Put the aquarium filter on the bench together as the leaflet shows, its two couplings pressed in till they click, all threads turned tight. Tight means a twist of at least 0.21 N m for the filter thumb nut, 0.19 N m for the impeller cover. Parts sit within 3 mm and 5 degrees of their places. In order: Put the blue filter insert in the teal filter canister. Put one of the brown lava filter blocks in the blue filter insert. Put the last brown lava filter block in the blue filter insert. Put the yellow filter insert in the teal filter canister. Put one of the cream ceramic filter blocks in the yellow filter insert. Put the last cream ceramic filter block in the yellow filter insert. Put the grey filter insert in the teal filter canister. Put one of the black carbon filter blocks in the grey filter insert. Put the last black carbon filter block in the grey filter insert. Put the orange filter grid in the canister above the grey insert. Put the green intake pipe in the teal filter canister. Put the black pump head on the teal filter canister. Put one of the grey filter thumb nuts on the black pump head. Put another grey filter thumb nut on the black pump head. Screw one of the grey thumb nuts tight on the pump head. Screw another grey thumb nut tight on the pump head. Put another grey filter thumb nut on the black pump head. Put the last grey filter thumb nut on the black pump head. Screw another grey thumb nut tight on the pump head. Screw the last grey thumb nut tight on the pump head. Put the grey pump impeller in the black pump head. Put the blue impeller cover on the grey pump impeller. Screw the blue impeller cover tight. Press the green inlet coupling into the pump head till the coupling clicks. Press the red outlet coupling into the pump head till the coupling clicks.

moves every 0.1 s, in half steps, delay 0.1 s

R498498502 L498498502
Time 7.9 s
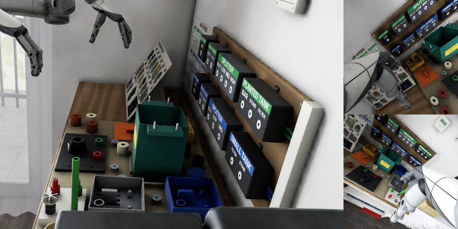C523 R417565443500600500599500511104t509490633i525612635m507613635r489613631e375544360 L456570555500600500401500489104t509510633i525388635m506387635r489387631e388560619

B503497500
B510491501
R500500498 L500500498 B520482502
B529473503
B537466504
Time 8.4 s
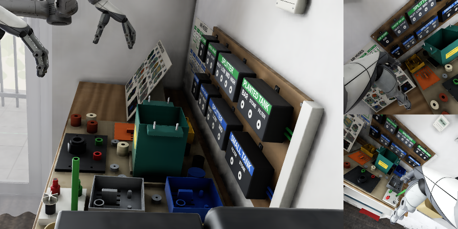C523 R421564441501600500599500511104t509490633i525612635m507613635r489613631e381544357 L460569553500600500401500489104t509510633i525388635m506387635r489387631e393560616

B542462505
B544460505
B545459505
B543461504
B537466504
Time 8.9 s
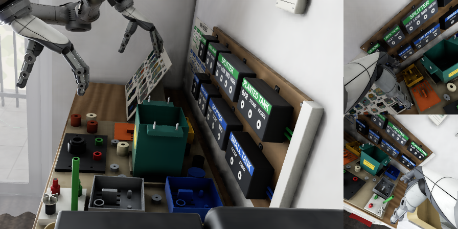C523 R451565422500600500599500513104t509490633i525612635m507613635r489613631e408544340 L488570535500600500401500487104t509510633i525388635m506387635r489387631e416560599

B531472503
B523479502
B513488501
hold
hold
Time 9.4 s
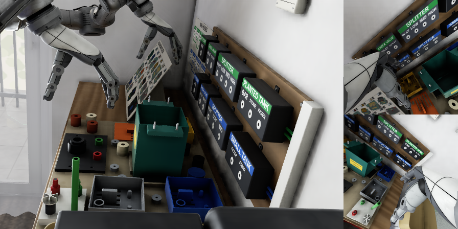C523 R466565413500600500599500514104t509490633i525612635m507613635r489613631e426544330 L502570526499600500401499486104t509510633i525388635m506387635r489387631e430560589

hold
hold
hold
hold
hold
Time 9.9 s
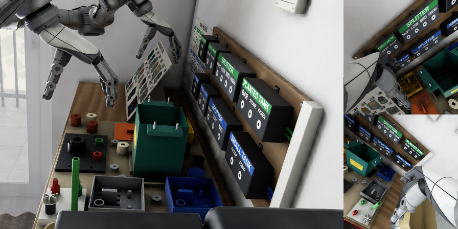C523 R465565413500600500599500513104t509490633i525612635m507613635r489613631e426544330 L501570526500600500401500486104t509510633i525388635m506387635r489387631e431560589

hold
hold
hold
R498502500 L498504500
R498516500e504520502 L498516500e502518498
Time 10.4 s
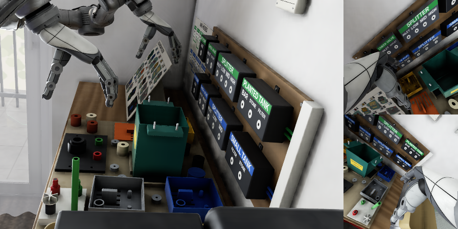C523 R465565414500600500599500514104t509490633i525612635m507613635r489613631e426544330 L501570526500600500401500486104t509510633i525388635m506387635r489387631e431560589

R498530502e504536502 L498530502e502534498
R498540502e504546502 L498540502e502544498
R498540502e504546502 L498540502e502544498
R496534502e504540502 L498534502e502538498
R496518500e502522502 L496518502
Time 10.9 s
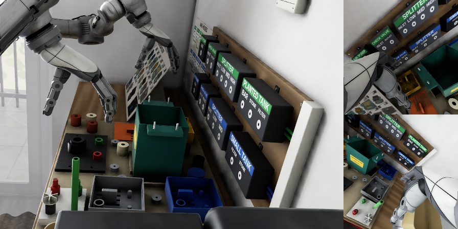C523 R465574414500600500599500514104t509490633i525612635m507613635r489613631e426552330 L501580526500600500401500486104t509510633i525388635m506387635r489387631e431569589

Re504512502
hold
R498500502 L498500500
hold
hold
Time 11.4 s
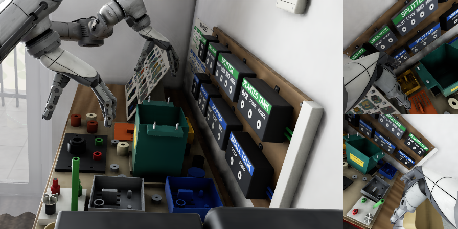C523 R465576414500600500599500514104t509490633i525612635m507613635r489613631e426556330 L501581526500600500401500486104t509510633i525388635m506387635r489387631e431571589

hold
Lr499511501
Lr499545493
Li501500500r500562468
Lr501551444
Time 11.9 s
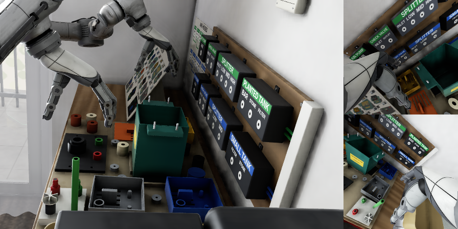C523 R465576414500600500599500514104t509490633i525612635m507613635r489613631e426556330 L501581526500600500401500486104t509510633i525388635m506387635r487421628e431571589

Lr502522452
hold
Lr500500492
hold
hold
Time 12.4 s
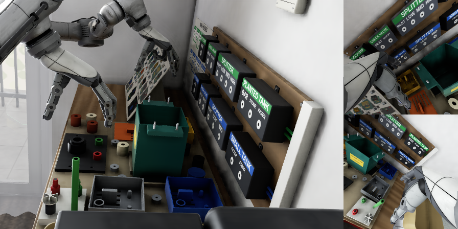C523 R465576414500600500599500514104t509490633i525612635m507613635r489613631e426556330 L501581526500600500401500486104t509510633i526388635m506387635r489457572e431571589

Rr499489501
Rr499455493
Ri501500500r500438468
Rr501449444
Rr502478452
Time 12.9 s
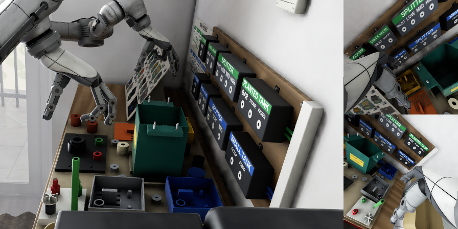C523 R465576414500600500599500514104t509490633i525612635m507613635r487554609e426556330 L501581526500600500401500486104t509510633i526388635m506387635r489457571e431571589

hold
Rr500501492
hold
R496498502
R492502508504500504500e500498500
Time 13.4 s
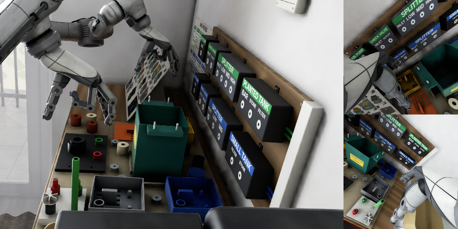C523 R465576414500600500599500514104t509490633i526612635m507613635r489544571e426556330 L501581526500600500401500486104t509510633i526388635m506387635r489457571e431571589

R485506518508500508500e500496498
R477510527514500514500e502494502
R469512535519502521500e500492502
R461512545525504527500e500490502
R450512552531508535500e498486502
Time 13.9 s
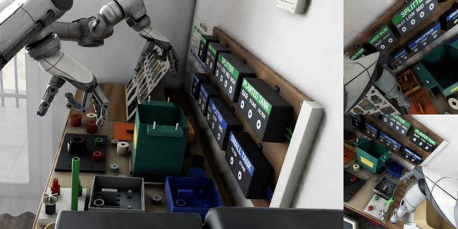C523 R459579421487598512598512513104t509490633i526612635m507613635r489544571e426553330 L501581526500600500401500486104t509510633i526388635m506387635r489457571e431571589

R444508558537514545500e496486500
R440498562540520553500e496488500
R440486566544530561500e492484498
R446474568546540571500e490480498
R462460567545550581500e490480498
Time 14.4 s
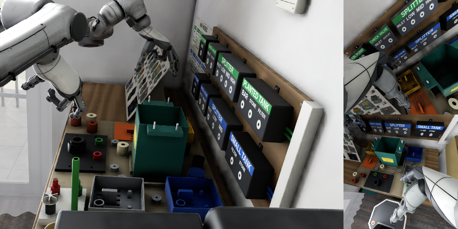C523 R442578439451571550584554506104t509490633i526612635m506613635r489544571e425549330 L501581526500600500401500486104t509510633i526388635m506387635r489457571e431571589

R486446564545560589500e486480494
R516438557545572599500e482480493
R553440544543584607500e480482493
R593448525538594613500e478482491
R626464500536600615500e478484493
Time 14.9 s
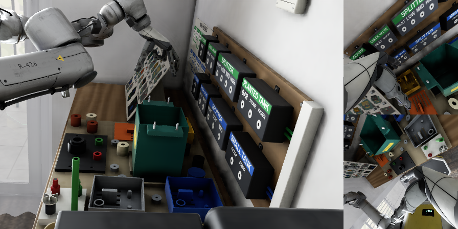C523 R447560456471498596510599505104t509490633i526612635m506613635r489544571e421542329 L501581526500600500401500486104t509510633i526388635m506387635r489457571e431571589

R649482477536602617500e480486493
R662504449536604617500e484488495
R662520431536602613500e490490498
R644506441541594601500e506488506
R619474474543580587500e529482521
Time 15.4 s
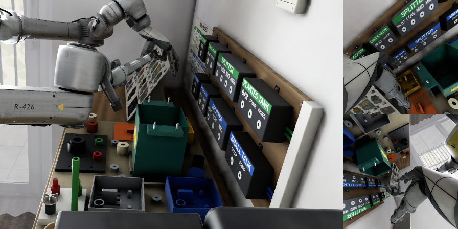C523 R493559444571493570444555562104t509490633i526612635m507613635r489544571e416538327 L501581526500600500401500486104t509510633i526388635m506387635r489457571e431571589

R594458503542568579500
R572464514540562579500
R552478516536558579500e547480537
R530494513532556577500e541476537
R510510500524554577500e529474531
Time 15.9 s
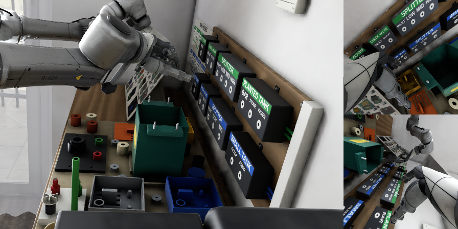C523 R516554444587543525477490597104t509490633i526612635m506613635r489544571e426531335 L501581526500600500401500486104t509510633i526388635m506387635r489457571e431571589

R499520472518554573500e511472520
R488532448512554568500e492470508
R476532435508552562500e482468503
R464530437506548558500e480472499
R456526447506544554500e482474499
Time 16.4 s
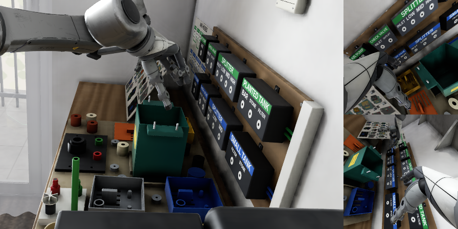C523 R513564431548588499537481591104t509490633i526612635m506613635r489544571e426523339 L501581526500600500401500486104t509510633i526388635m506387635r489457571e431572589

R451522456504538550500e486478502
R449516466503532544500e488482504
R451512472501526538500e490484504
R457508479501522532500e494486504
R464504485501518526500
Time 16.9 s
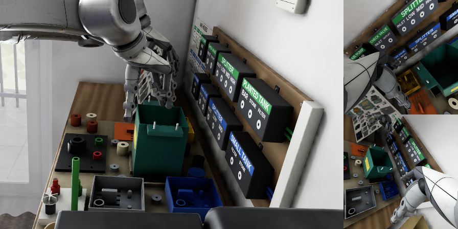C523 R499570420507600494567500574104t509490633i526612635m506613635r489544571e420518338 L501581526500600500401500486104t509510633i526388635m506387635r489457571e431572589

R472502489499512520500
R480500495500506512500
R490500500500502506500
hold
hold
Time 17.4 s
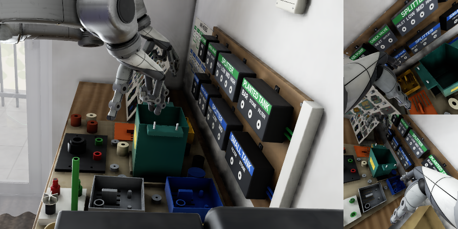C523 R493571418494600494573508568104t509490633i526612635m506613635r489544571e419517337 L501581526500600500401500486104t509510633i526388635m506387635r489457571e431571589

hold
hold
R496496502
R494496502
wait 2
R502502502500498500500t500502501i500499500 L496494504500502500500t500498501i500501500
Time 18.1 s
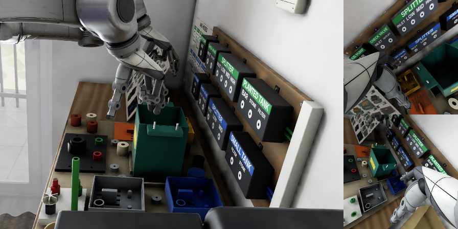C523 R493571418494600494572509568104t509490633i526612635m506613635r489544571e419517337 L501581526500600500401500486104t509510633i526388635m506387635r489457571e431571589

R518526513500486500500t501506501i500496501m500496500 L484470515500510502500t501494501i500504501m500504500e483462523
R535554525500472500500t501509501i500493500m500493500 L467446533500520502500t501491501i500507501m500507500
R553576538500460500500t502510500i500491500m500490500e575516544 L446450558500536504500t502491500i500510500m500510500e438464562
R565590544500452500500i500490500m500490500 L427466578500550508500i500510500m500510500
R567598546500448498500i500490500m500489500 L419472587500556510500i500509499m500511500
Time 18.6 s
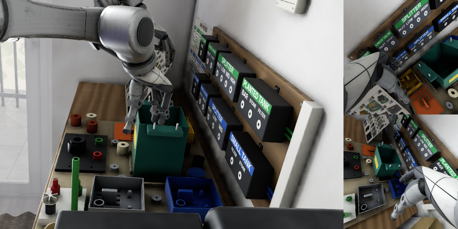C523 R500582423494600493558509581089t510499635i526604636m506605635r489544571e429519343 L494573533498600501400498502089t510501635i526396636m506395635r489457571e423564598

R567600546500448498500t500502499i500490500m500489500 L421478584500556510500t501497499i500509500m500510500
R569600544500448498500t501506500i500490500m500489500 L438504562500542508500t501493500i500510500m500510500
R569600542502448498500t501509500i500490500m500490500e591588583 L459528539500528504500t502491500i500510500m500510500
R569600542502450498500t502510500i500489500m500490500e585592595 L479524519500514504500t502490500i500505500m500505500
R565598540500452498500t502510500i500489500m500490500e573596602 Lt502490500i500504500m500505500
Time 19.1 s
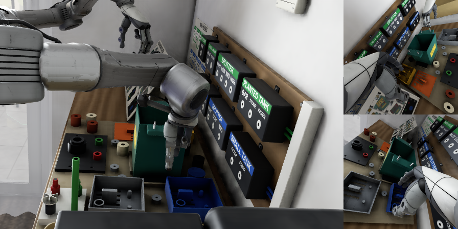C523 R520609435498600491512509599063t512508634i526587636m506588635r489544571e454537362 L477572551493600503410493543064t512492634i526413636m506412635r489457571e400563613

R543592527500466498500t502511500i500495500m500489500e549584582 Lt500489500i499506500m500506499r500499499
R522578515500484498500t502510500i500495500m500495500e526562553 Lt500501500i500501500m500501500r500499500
R506542504500494496500t502510500i500496500m500496500 Lt500501500m500499500r500500501
Rt500509499i499492499m500494499r500500499 L494496498t500501500
Rt500499500i500498500m500499500r500499500 Lt500498500
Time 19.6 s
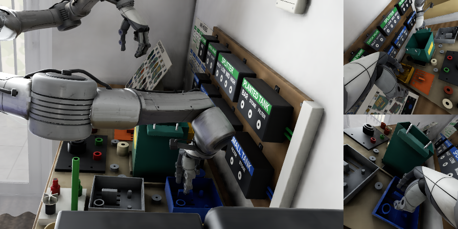C523 R531631442500600491485509599035t514524634i526575636m506575635r489544571e465556379 L476573552492600503411491545051t513484634i525417636m506416635r489456571e399563613

Rt500499500
Rt500500501
Ri500501500
R500498498
R500498496
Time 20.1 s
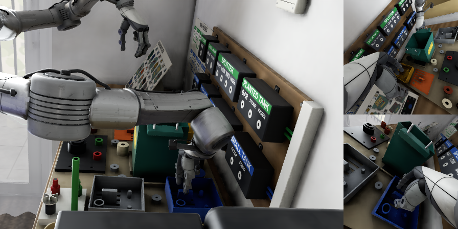C523 R531631442501600491485509599031t515527634i526573636m506574635r489543571e465556379 L476573552492600503411491545050t513482634i526416636m506416635r489457572e399563613

hold
L498498498
hold
hold
R506512504t500502500i500499500m500499500
R514528510t501509498i500496499m500497499r500501499
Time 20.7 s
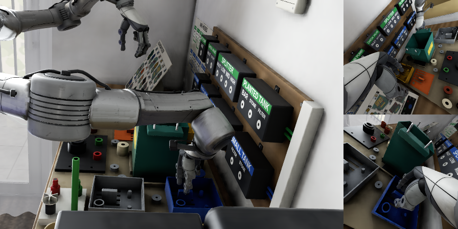C523 R531632442501600491485509599030t515527635i526574636m506574635r489543571e465556379 L476573552492600503411491545050t513482634i526416636m506416635r489457572e399563613

R516534512t500502500i500498500m500499500r500501500 L498498498
R514528510t500499500m500499500
R506516506
hold
hold
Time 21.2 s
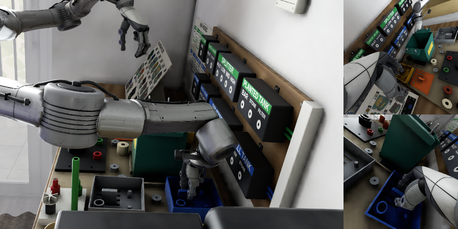C523 R535639445501600491485509599026t515530634i526571635m506572635r489544571e467562386 L476573552492600503411491545050t513482634i526416636m506416635r489457572e399563613

hold
hold
hold
Rt500503500i500496500m500497500
Rt501504500i500495500m500496500
Rt501504500i500495500m500496500
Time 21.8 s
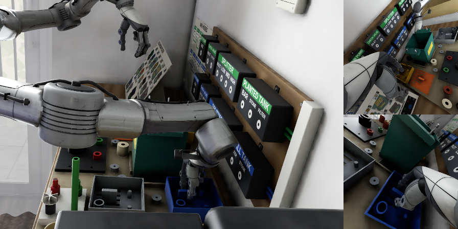C523 R535639445501600491485509599024t515530634i526570636m506571635r489544571e467562385 L476573552492600503411491545050t513482634i526416636m506416635r489457572e399563613

Rt501504500i500494500m500496500
Rt501504500i500494500m500496500
Ri500494500m500496500
Rt501504500i500499499m500495500
Rt500499500i500500499m500495500
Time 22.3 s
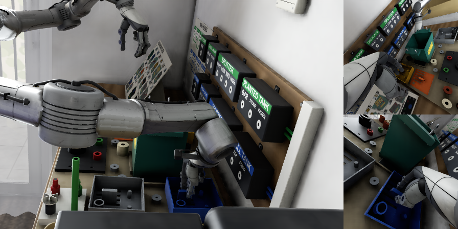C523 R535639445501600491485509599011t516536634i526562636m506564635r489544571e467562385 L476573552492600503411491545050t513482634i526416636m506416635r489457572e399563613

Rm500495500
Rt501507498i499495499m500498498
Rt502517495i498491498m500496497r500500497
Rt502523493i498490497m500493496
R496484498t502521493r500500497
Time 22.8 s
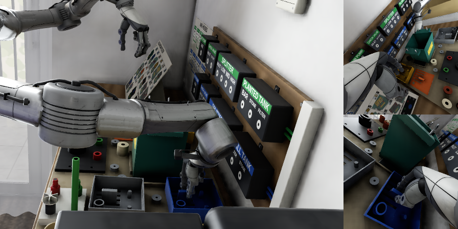C523 R535639445501600491485509599008t516537634i526561635m507561635r489544570e467562385 L476573552492600503411491545050t513482634i526416636m506416635r489457572e399563613

R494462496t502520493i498489496r500500497
R486444492t502519493m499491496r500500497e498468488
R474440485t502519493r500501497e493460476
R469440481t502519493r500501497e487460468
R467444479t502519493r500501497
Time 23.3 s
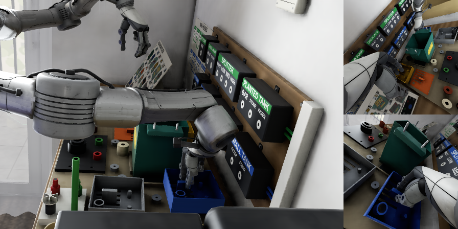C523 R532629443502600491485509599007t516538634i526561636m507561635r489544565e465555380 L476573552492600503411491545050t513482634i526416636m506416635r489457572e399563613

R471438481t502519493r500501497
R475430483t502519493
R482418489t502519493r500501498e488460490
R490408496t502519493e494458504
R496402502500502502500t502519493e494460510
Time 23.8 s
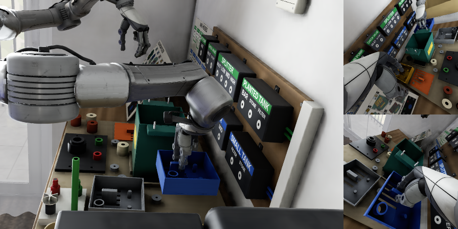C523 R525611439502600491486509599007t516538634i526561636m507561635r489546561e460544371 L476573552492600503411491545050t513482634i526416636m506416635r489457572e399563613

R498400504500510502500t502519493e494456512
R496406512500526500500t502519493e490450506
R493420524500546500500t502519493e482448497
R491442532500558500500t502519493e478448497
R491464534500564500500t502519493e478448501
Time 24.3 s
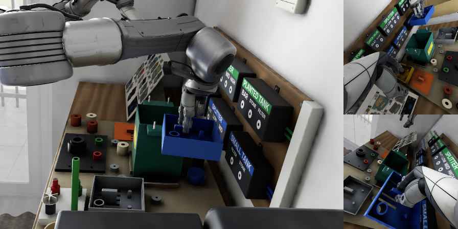C523 R525586442499600491506509599007t516538634i526561636m507561635r489546560e456529370 L476573552492600503411491545050t513482634i526416636m506416635r489457572e399563613

R491480534500566500500t502519493e480450505
R491488534500564498500t502519493e482448513
R489494534500564498500t502519493e483446525
R489496534500566498500t502519493
R489496534500564498500t502519493
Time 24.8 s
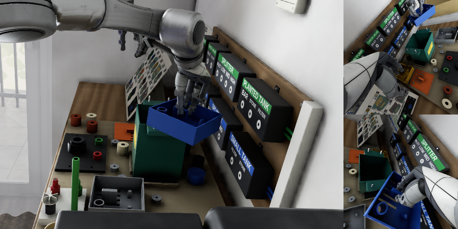C523 R523581451494600493557509582007t516538634i526561636m507561635r489546560e450514372 L476573552492600503411491545050t513482634i526416636m506416635r489457572e399563613

R491496534500564498500t502519494
R491498534498566498500t502519494
R491498534498566498500t502519493e502464572
R491498534498564498500t502519493e502468578
R489496534498564498500t502519493e503474584
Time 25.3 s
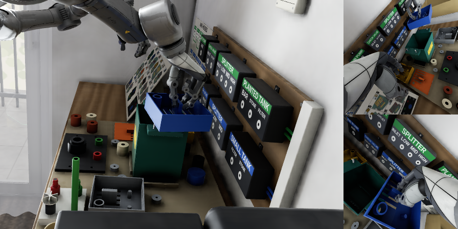C523 R520580461491600498596509527007t516538634i526561636m507561635r489546560e447502386 L476573552492600504411491545050t513482634i526416636m506416635r489457572e399563613

R489496532498566500500t502519493e503480588
R491496532498566500500t502519493e505488592
R491498534498566500500t502519493e505496594
R489496534498564500500t502519493e503500598
R489496532498564500500t502519493e503508596
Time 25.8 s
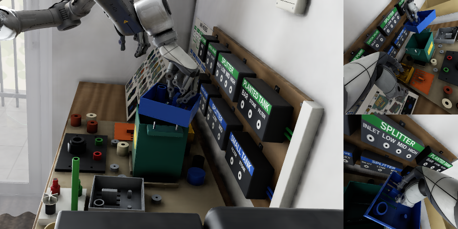C523 R518580471492600503593509466007t516538634i526561636m507561635r489546560e447496409 L476573552492600504411491545050t513482634i526416636m506416635r489457572e399563613

R489496532498566500500t501519493e505518596
R489498534498566500500t501519493e505526594
R489500534498564500500t501519493i497488495e505534592
R489508534498564502500t501519493e509546590
R487520534500564502500t501519493e513558586
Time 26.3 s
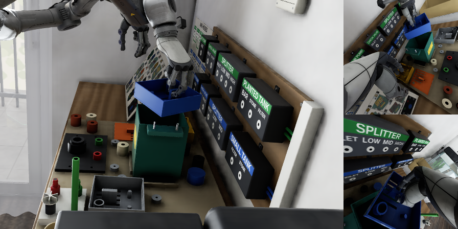C523 R516579480496600507556509417007t516538634i526561636m507561635r489546560e447499433 L476573552492600504411491545050t513482634i526416636m506416635r489457572e400563613

R489540528500556500500t501519493m500492496e516564575
R491560518498540500500t501519493
R494554510500522502500t501519493
R496526502500508502500t501519493m499492496
Rt501519493i498489496
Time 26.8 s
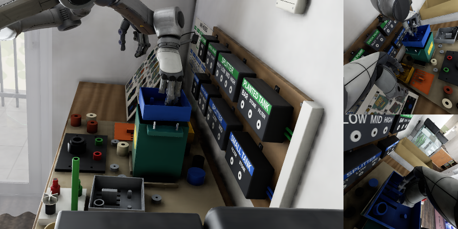C523 R514591488499600508515508401007t516538634i525560635m507561635r489546560e450512448 L476573552492600503411491545050t513482634i526416636m506416635r489457572e400563613

Rt501519493
Rt501519493
Rt501519493
Rt501519493
R500496494502502506500t501519493
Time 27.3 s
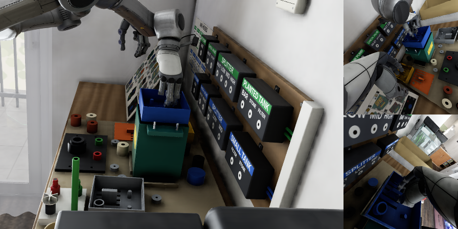C523 R514591488498600508514508401007t516538634i525561636m507561635r489546560e450513449 L476573552492600503411491545050t513482634i526416636m506416635r489457572e400563613

R500494492504504512500t501519493
R500500492504502510500t501519493
R500508494t501519493
R500508494t501519493
R502504492t501519493
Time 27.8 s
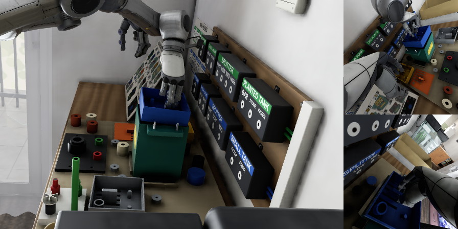C523 R515592487492599510512511401007t516538634i525561636m507561635r489546560e452516448 L476573552492600503411491545050t513482634i526416636m506416635r489457572e400563613

R502510492t501519493
R500522496500500498500t501519493
R494528500494500492500t501519493
R490532504490500486500t501519493
R492542504t501519493e497518524
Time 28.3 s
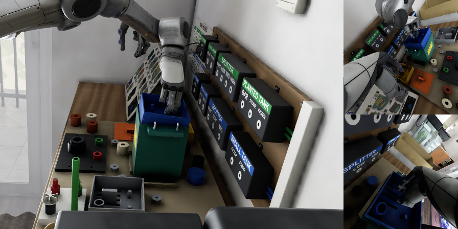C523 R515597486495600508512509401007t516537634i525560636m507561635r489546560e453518449 L476573552492600503411491545050t513482634i526416636m506416635r489457572e400563613

R496552500t501519493e512534508
R498556496t501519493e524546493
R498558494504500500500t501519493
R496560496t501519493
R496558498t501519493
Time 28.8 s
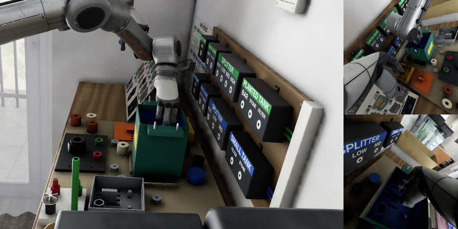C523 R515612487499600506513506401007t516538634i525560636m507561635r489546560e455525449 L476573552492600503411491545050t513482634i526416636m506416635r489457572e400563613

R498558500504500498500t501519493
R498558498t501519493
R498554496504500500500t501519493
R498546496t501519493
R500530496t501519493
